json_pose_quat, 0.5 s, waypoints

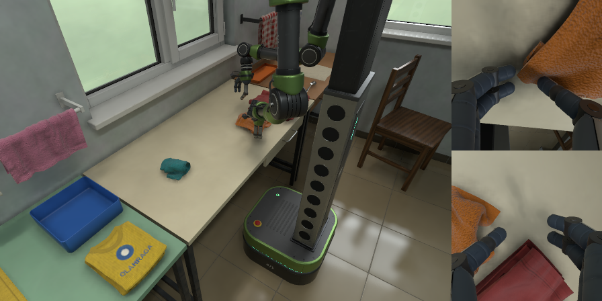R 461 -157 279, 30 0 -96, 79 -57 24, 49, tips 0 -34 146, 12 32 146, -12 32 147. L 250 -13 173, 7 -22 -97, 33 -92 23, 26, tips 0 21 144, 12 -22 146, -12 -22 146. Base. Camera -282 1031 979, 46 -64 -62, -82 -57 -3
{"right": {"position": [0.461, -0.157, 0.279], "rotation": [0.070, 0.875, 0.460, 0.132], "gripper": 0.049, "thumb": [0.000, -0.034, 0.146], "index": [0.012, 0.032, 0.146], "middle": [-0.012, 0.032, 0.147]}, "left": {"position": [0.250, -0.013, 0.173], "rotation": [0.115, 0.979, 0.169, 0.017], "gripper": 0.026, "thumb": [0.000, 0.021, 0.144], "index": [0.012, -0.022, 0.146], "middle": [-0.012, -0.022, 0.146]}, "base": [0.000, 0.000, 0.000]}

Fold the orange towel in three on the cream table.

{"right": {"gripper": 0.050, "thumb": [0.000, -0.033, 0.146], "index": [0.012, 0.033, 0.146]}, "left": {"position": [0.248, -0.008, 0.171], "rotation": [0.129, 0.977, 0.168, 0.022], "gripper": 0.000, "thumb": [0.000, 0.004, 0.140], "index": [0.012, -0.006, 0.142], "middle": [-0.012, -0.006, 0.142]}}
